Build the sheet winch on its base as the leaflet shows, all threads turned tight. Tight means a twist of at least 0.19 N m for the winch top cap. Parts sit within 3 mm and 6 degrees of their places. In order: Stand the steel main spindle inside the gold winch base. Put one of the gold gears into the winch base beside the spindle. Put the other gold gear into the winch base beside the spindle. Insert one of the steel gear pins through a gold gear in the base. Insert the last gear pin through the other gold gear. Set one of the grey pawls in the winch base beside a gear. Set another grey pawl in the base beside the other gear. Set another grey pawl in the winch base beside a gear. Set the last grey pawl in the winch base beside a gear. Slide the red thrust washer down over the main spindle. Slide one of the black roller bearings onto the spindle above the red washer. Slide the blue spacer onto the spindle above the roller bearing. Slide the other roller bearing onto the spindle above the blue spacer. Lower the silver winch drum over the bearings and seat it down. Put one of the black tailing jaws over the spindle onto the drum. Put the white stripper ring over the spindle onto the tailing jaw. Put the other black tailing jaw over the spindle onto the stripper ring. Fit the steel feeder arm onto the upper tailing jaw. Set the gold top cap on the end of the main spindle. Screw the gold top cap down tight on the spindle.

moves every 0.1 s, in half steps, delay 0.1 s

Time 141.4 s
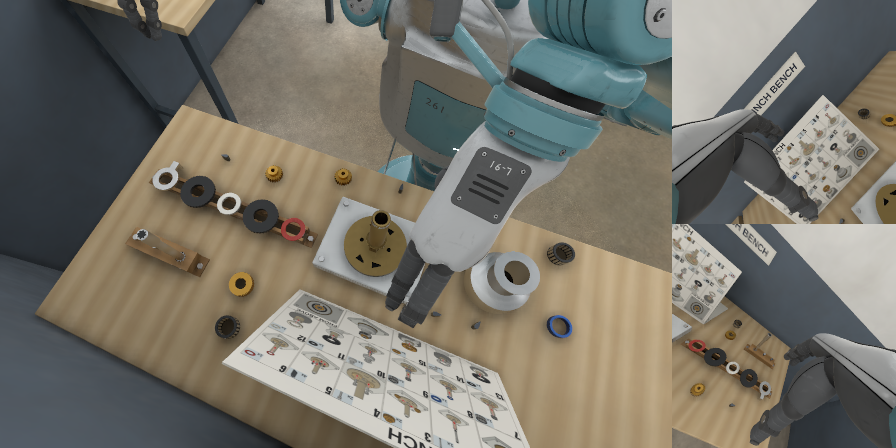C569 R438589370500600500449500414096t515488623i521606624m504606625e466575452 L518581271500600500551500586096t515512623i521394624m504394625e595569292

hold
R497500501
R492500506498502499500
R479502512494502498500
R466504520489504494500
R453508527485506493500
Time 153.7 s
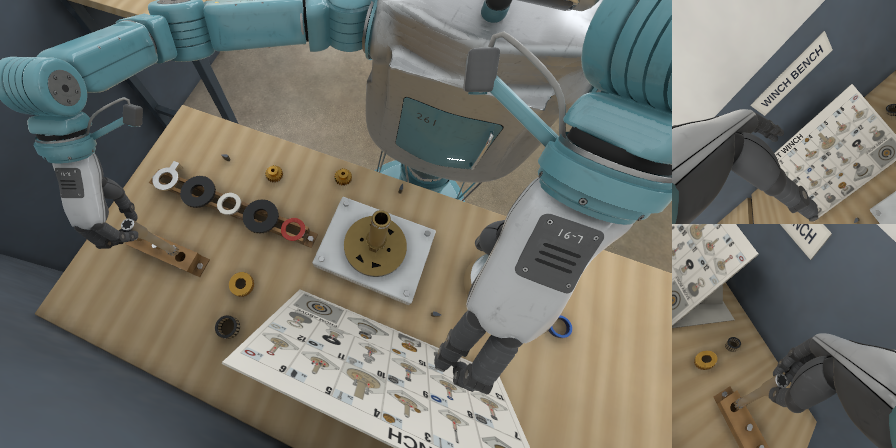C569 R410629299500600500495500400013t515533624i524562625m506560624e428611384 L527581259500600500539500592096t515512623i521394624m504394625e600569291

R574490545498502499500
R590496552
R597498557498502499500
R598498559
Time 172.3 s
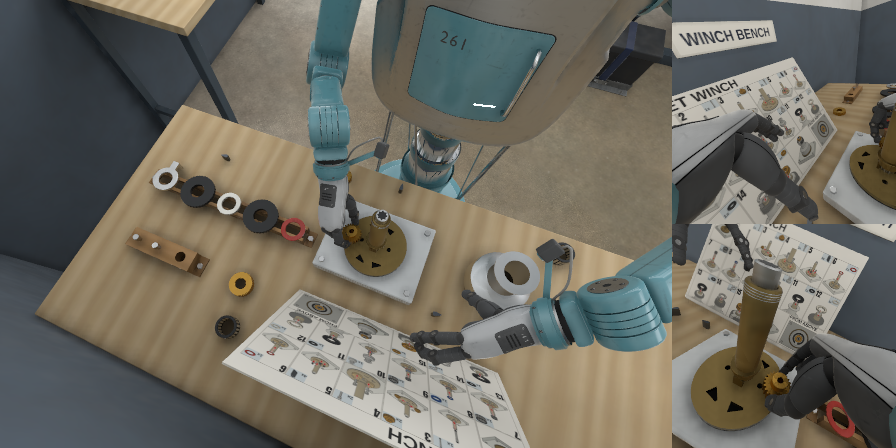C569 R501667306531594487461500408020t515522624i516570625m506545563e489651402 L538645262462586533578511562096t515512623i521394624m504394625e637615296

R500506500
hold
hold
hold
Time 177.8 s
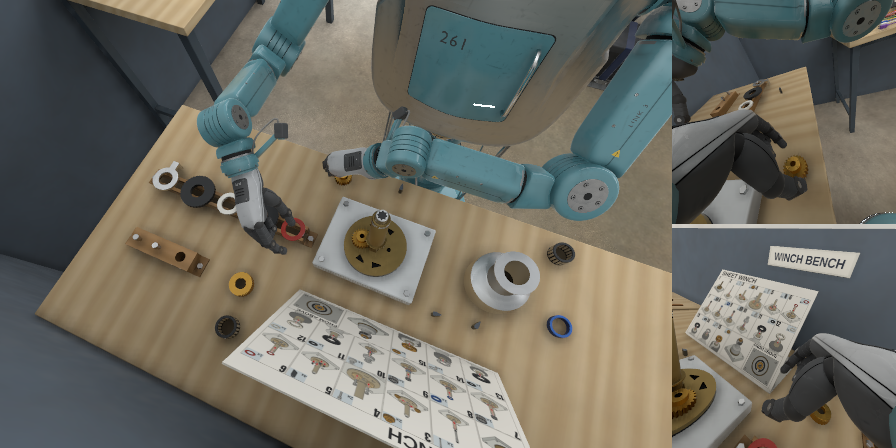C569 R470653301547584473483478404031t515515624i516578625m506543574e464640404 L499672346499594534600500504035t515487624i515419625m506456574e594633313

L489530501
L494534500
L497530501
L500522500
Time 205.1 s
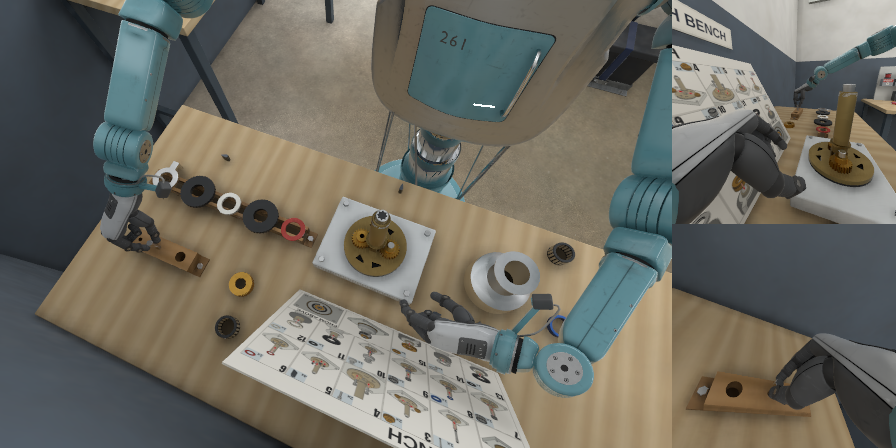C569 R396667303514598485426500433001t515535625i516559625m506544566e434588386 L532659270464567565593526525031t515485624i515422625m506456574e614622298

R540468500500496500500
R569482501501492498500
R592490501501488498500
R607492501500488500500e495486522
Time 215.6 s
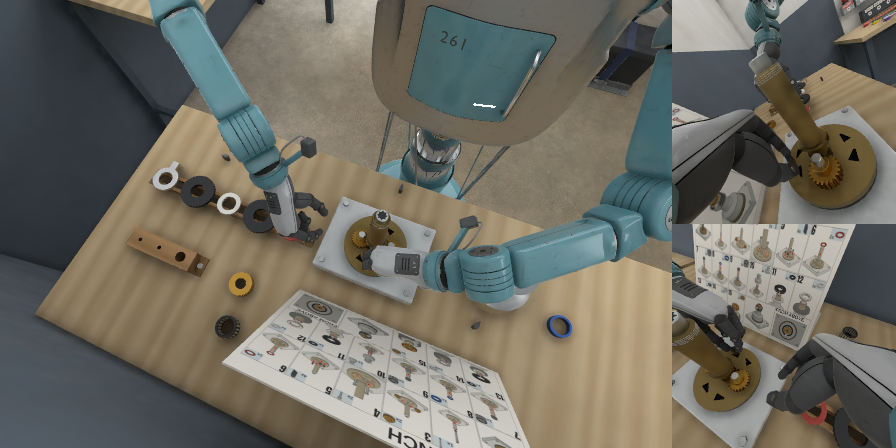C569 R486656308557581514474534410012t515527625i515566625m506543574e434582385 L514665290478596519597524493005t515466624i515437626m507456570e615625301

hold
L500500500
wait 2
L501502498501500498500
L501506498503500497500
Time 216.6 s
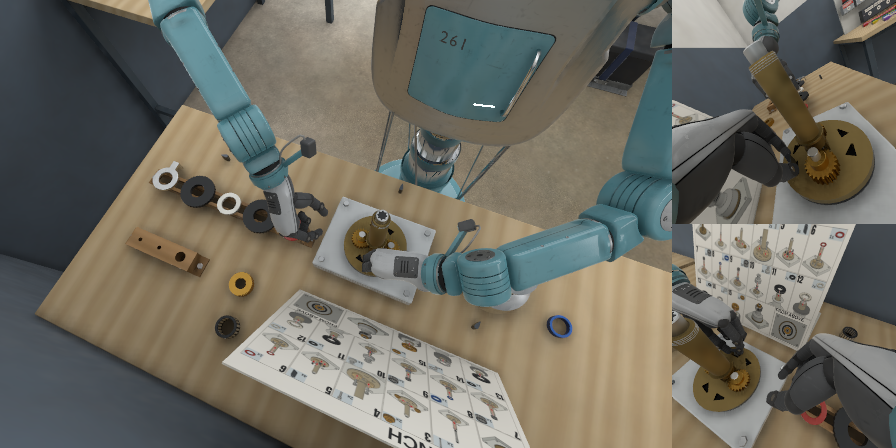C569 R486656308557581514474534410012t515527625i515566625m506543574e434583385 L514668290479596521597523493005t515466624i515437626m507456570e614626301

L500502500500500481500
L496502501498500474500
L493500502498500474500
L492500499497500478500
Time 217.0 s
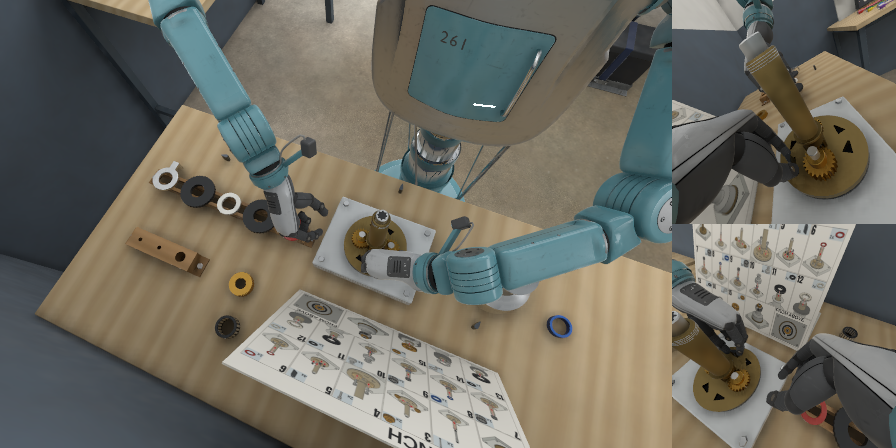C569 R486656308557581514474534410012t515527625i515566625m506543574e434582385 L515669290491598520599511492005t515466624i515437626m507456570e610623299

L494502500497500484500
L498504499
L500502500501500498500
L500502500
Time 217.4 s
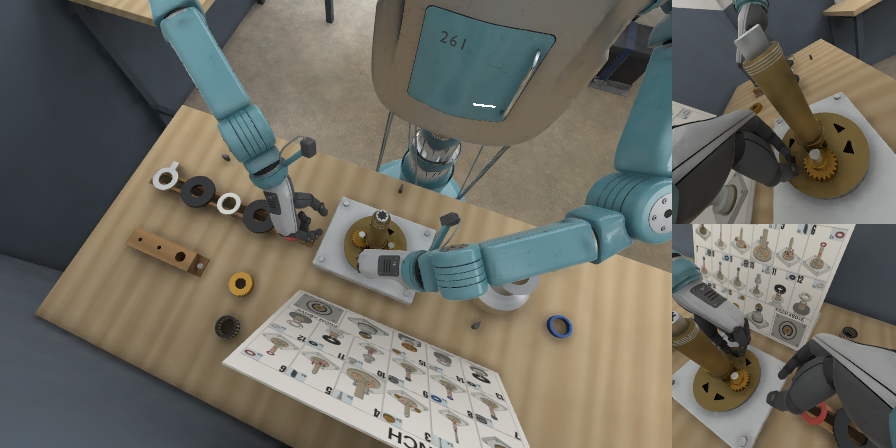C569 R486656308557581514474534410012t515527625i515566625m506543574e434582385 L514669290503598518600499492005t515466624i515437626m507456570e605620298

hold
hold
hold
hold
Re498508506
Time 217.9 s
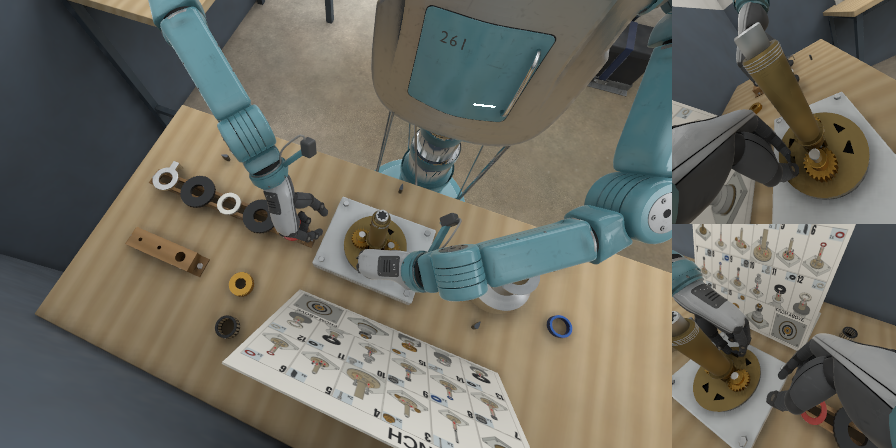C569 R486656308557581514474534410012t515527625i515566625m506543574e434583385 L514670290503598519600499492005t515466624i515437626m507456570e605620298

Re499526510 Le502494494
R500500500e499536515
Re501540517
Re503542516
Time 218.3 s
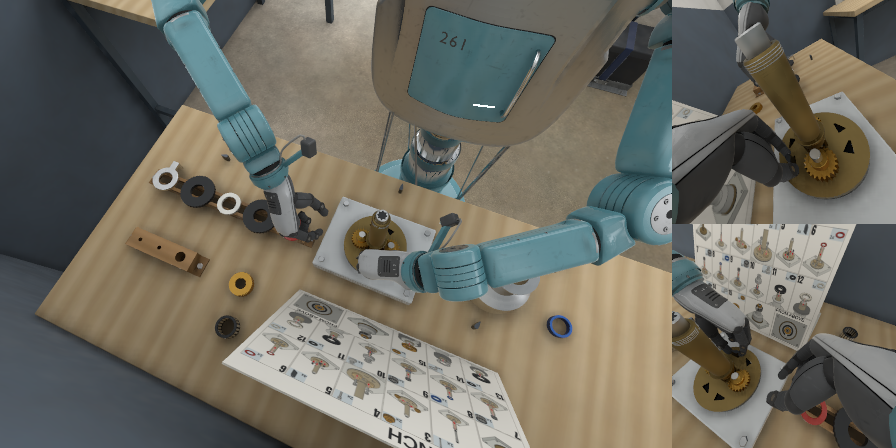C569 R486656308557581514474534410012t515527625i515566625m506543574e434587386 L514670290502598519600499492005t515466624i515437626m507456570e605620297

Re505542516
Re506540515
Re506540513
Re509540511
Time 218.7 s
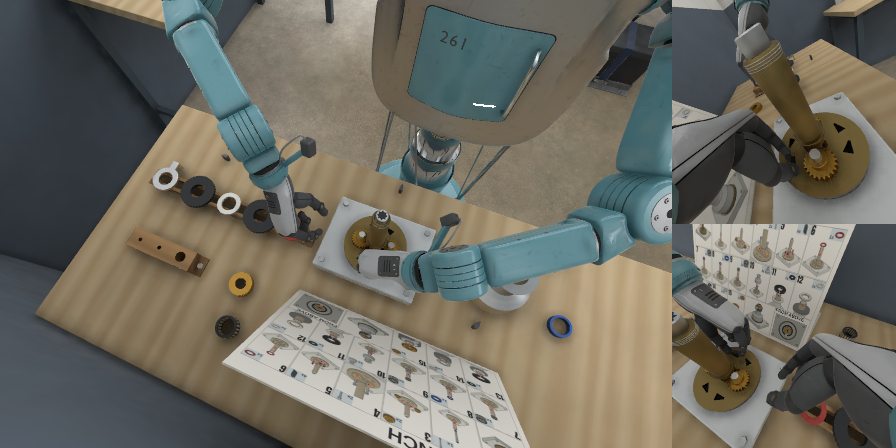C569 R486656308557581514474534410012t515527625i515566625m506543574e435595389 L514670290503598519600499492005t515466624i515437626m507456570e605619297

Re509536511
hold
hold
hold
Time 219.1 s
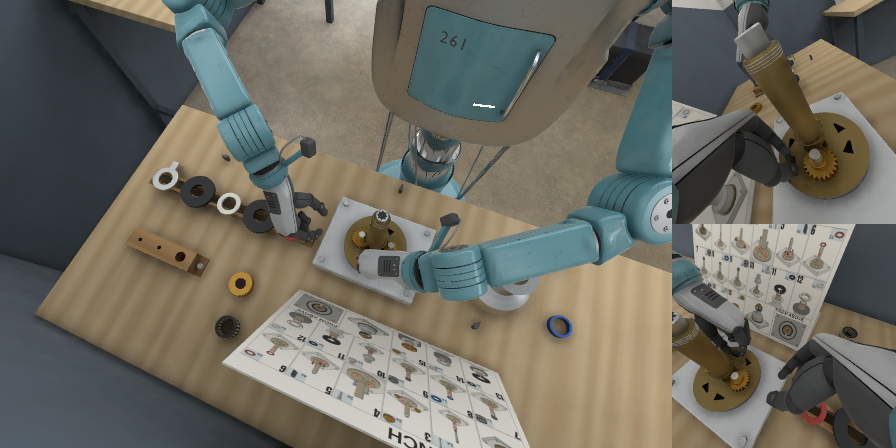C569 R486656308557581514474534410012t515527625i515566625m506543574e437602391 L514670290503598519600499492005t515466624i515437626m507456570e605620297

R488502511497490501500t500498500i500502500 Lt501498499
R472506522495478503500 Lt500499500i500501500
R452510539492464504500i500502500 Lt500501500i500499500
R437514553490452505500 L500498500t500501500i500498500
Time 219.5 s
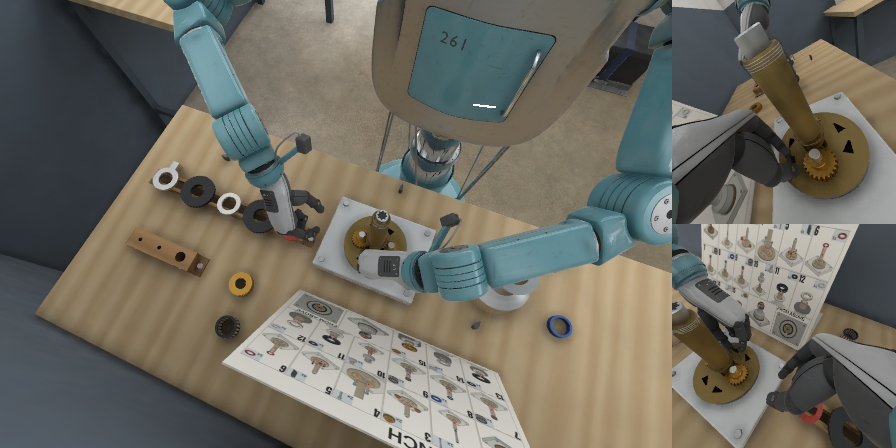C569 R483657310555582517480533408014t515526625i515567625m506543574e436601393 L514670290502598519600499492005t515467624i515437626m507456570e605620297

R422516565488442505500 Lt500502500i500498500
R413518573486434504500 L498496499t500503500i500497500
R409520578484430503500 L497486497t500505500i500496500m500500501
R409522580484430503500 L498470493t500505500i500497500m500500502
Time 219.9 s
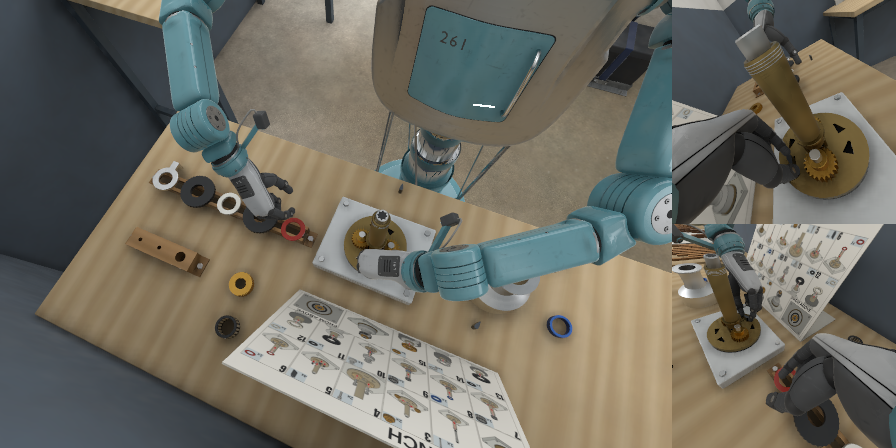C569 R470660322546585528511526404015t515525625i515568625m506543574e434599402 L514669290502598519600499492007t515468624i515435626m507456570e605619297

R409520580483430501500 L497460484503496499500i500499500
R409520580484428497500 L499458477506492500500m500500502
R407520579485428495500 L508468475515486499500m500500502
R409522580485430495500 L521482475523478499500
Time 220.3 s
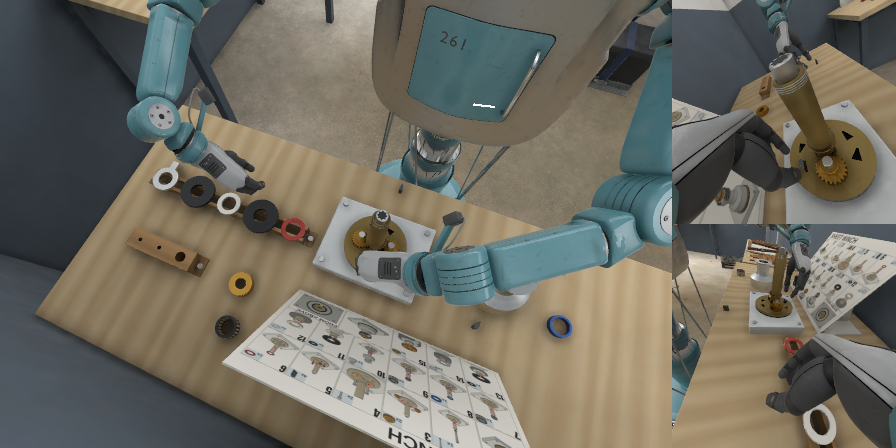C569 R447664341527589536561513422015t515525625i515568625m506543574e434599406 L513662287502598521600499495014t515473624i515432626m507456572e604616295

R415520575487434494500 L535494478532468500500
R421518569489440494500 L547500478539460504500
R438516554493450496500 L551500479542456507500
R456514538497464497500 L551502479541456509500
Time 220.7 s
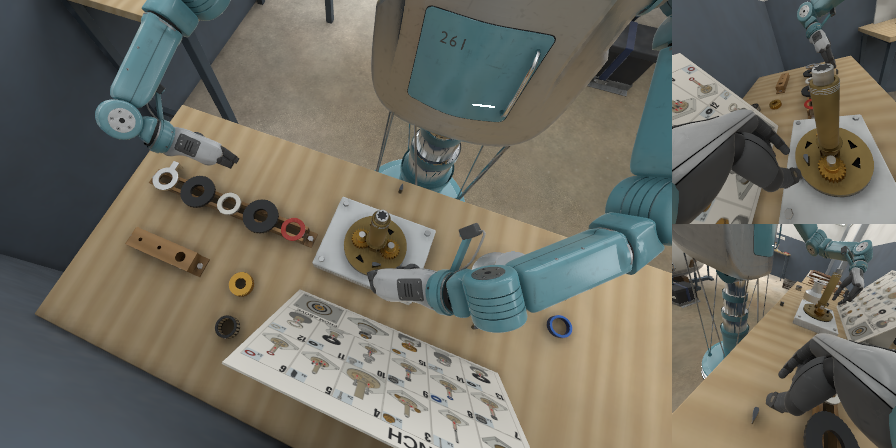C569 R430668355516592536588503453015t515525625i515568625m506543574e435602401 L518659284497592538599498513014t515474624i515433626m507456574e611618295

R474518521498478499500 L544502483535462509500
R488522511500490500500 L538504485529468509500
R497516503 L526502490520478509500
L519502494515486507500
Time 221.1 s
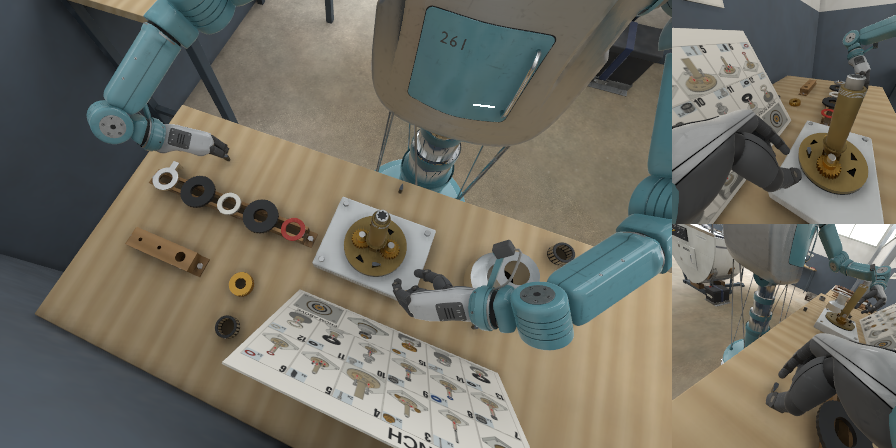C569 R422672362511593536596499473015t515525625i515568625m506543574e437604395 L528659280474577559590497543014t515474624i515433626m507456574e624623299

L509500499508492502500
hold
L500500500500500500500
hold
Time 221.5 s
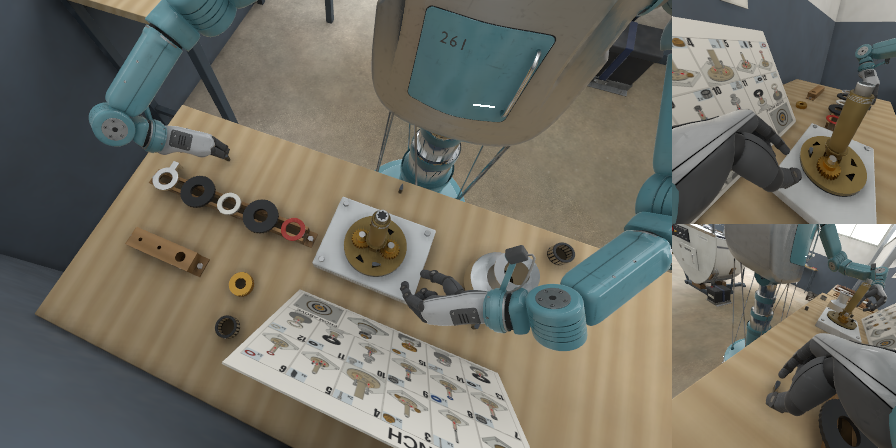C569 R422673362510593536596500474015t515525625i515568625m506543574e437604395 L531659279468572562587497549014t515474624i515433626m507456574e627625300

hold
hold
R500502500495498503500
R502502501488498505500
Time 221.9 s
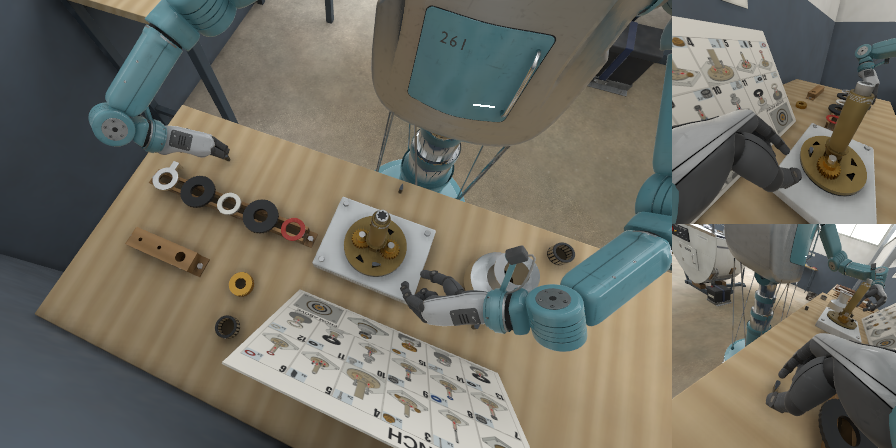C569 R422673362510593536597500474015t515525625i515568625m506543574e437604395 L531659279468572562587497549014t515474624i515433626m507456574e627625300

R505502504479498506500
R507502504473498506500
R507504504468498507500
R509504505466498508500e492468565
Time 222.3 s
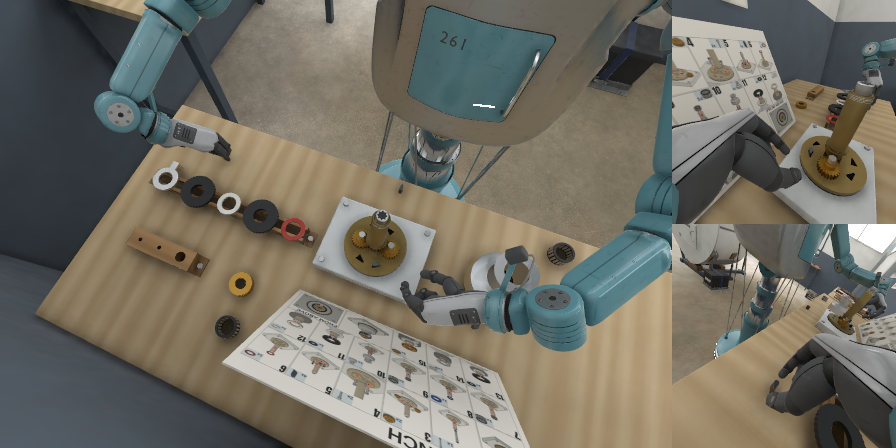C569 R423674362505598521597500476015t515525625i515568625m506543574e435602404 L531659279468572562587497549014t515474624i515433626m507456574e627625300

R509504505463496509500
R509504505463496509500
R509506505466498508500
R508510502471498505500
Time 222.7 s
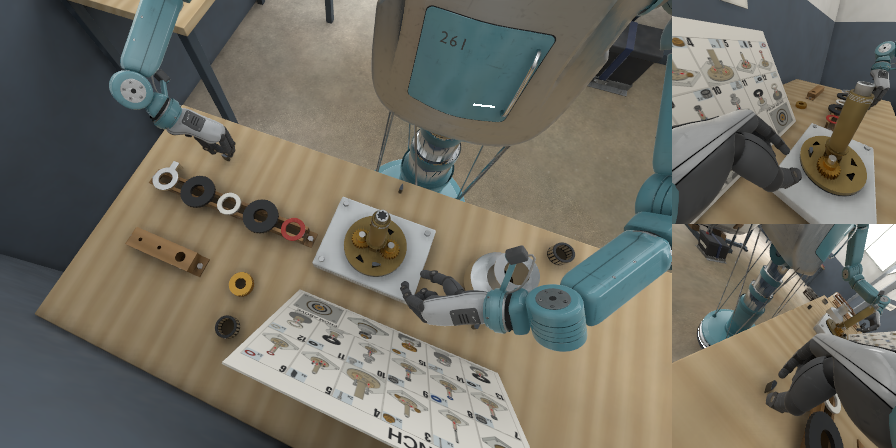C569 R424675362498600495598501478015t515525625i515568625m506543574e434596417 L531659279468572562587497549014t515474624i515433626m507456574e627625300

R504520501480498502500
R502526501491500501500
R500518500497500501500
hold
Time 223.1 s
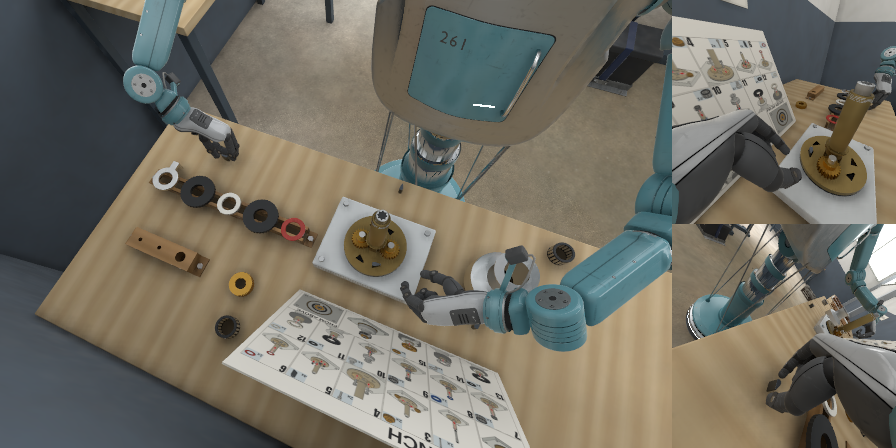C569 R425679362496599484598500478015t515525625i515568625m506543574e435594422 L531659279468572562587497549014t515474624i515433626m507456574e627625301

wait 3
Rt500507500i500495500
hold
Rt500507500i500495500
Rt500506500i500494500
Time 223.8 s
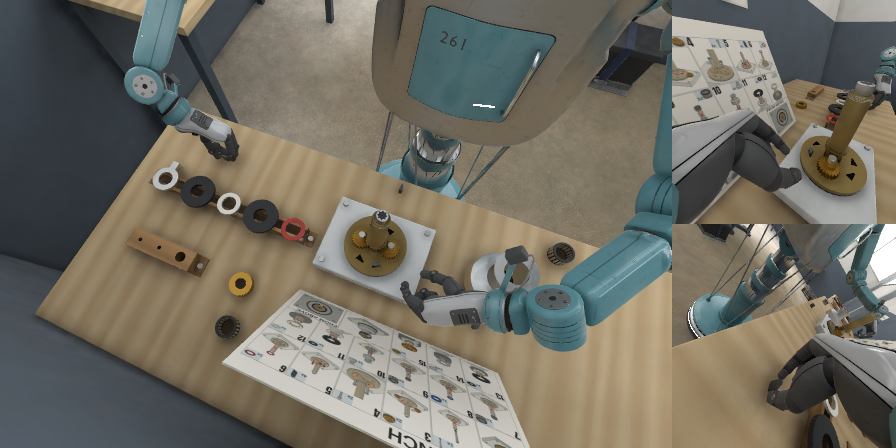C569 R425679362496599484598500479009t515530625i515565626m506543574e435594421 L531659279468572562587497549014t515474624i515433626m507456574e627625300

Rt500506500i500494500
Rt500502499i500498499
Rt501503498i501497498m500500499
Rm500500497
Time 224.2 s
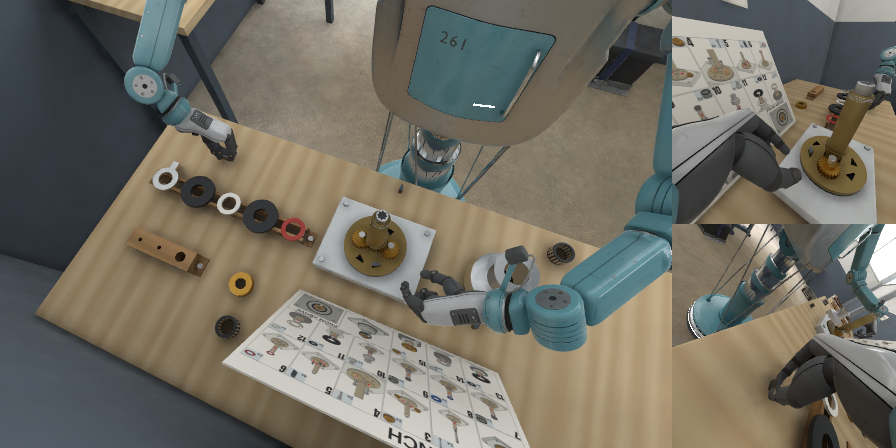C569 R425679362496599484598500479005t515533625i515562626m506543574e435594422 L531659279468572562587497549014t515474624i515433626m507456574e627624300

Ri500497499
hold
hold
R504486499
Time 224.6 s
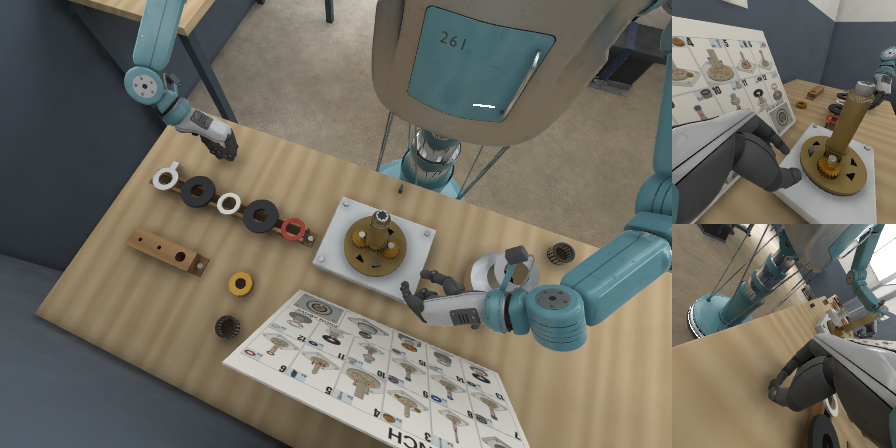C569 R425679362496599484598500479005t516533624i515562625m507544572e435594421 L531659279468572562587497549014t515474624i515433626m507456574e627625300

R513472494498500499500
R531468483499498497500
R554476469499498496500
R575482457498498493500
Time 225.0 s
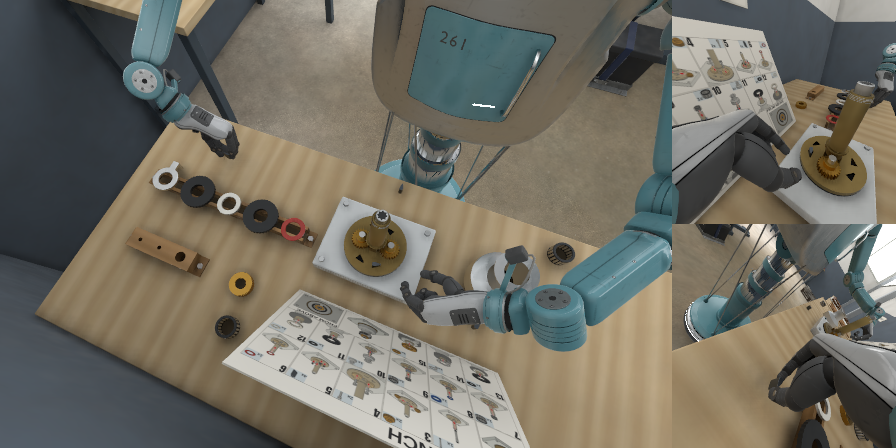C569 R427675361496598483598500479005t516533624i515562625m507544571e434592423 L531659279468572562587497549014t515474624i515433626m507456574e627624300

R591484447499496491500
R598486444499496491500
R598486444499496491500
R598488446499496491500
